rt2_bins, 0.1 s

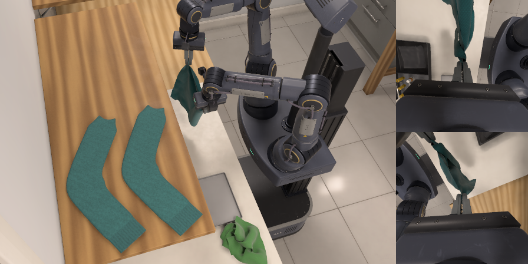R 396 -175 367, 1 3 -100, 94 -34 0, 2. L 375 -8 268, 0 -24 -97, -100 0 0, 2. Base. Camera 724 866 1466, -20 -54 -82, -95 30 3

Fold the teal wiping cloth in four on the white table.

0 128 128 128 128 128 128 255 128 128 128 128 128 128 255 128 128 128
